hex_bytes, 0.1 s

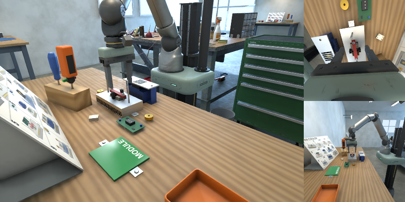R -116 215 626, 2 100 -2, -78 0 -63, 66. Base. Camera 321, -1 42 91, 100 2 0

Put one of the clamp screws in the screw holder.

8057FD8877EC7FD7DA66B800800800
